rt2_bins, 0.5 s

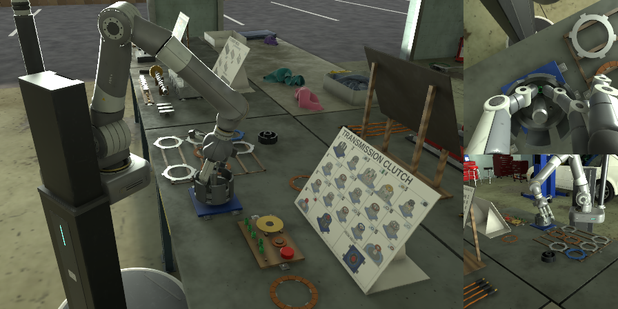R 219 -288 931, -15 31 -94, 90 44 0, 7, tips 0 -18 175, 30 106 172, 0 13 177, -30 99 175. Base. Camera -612 -1086 1601, 69 57 -45, 64 -77 0

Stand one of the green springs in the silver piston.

0 128 129 123 128 128 128 255 128 128 128 128 128 128 128 128 128 128 128 128 128 128 128
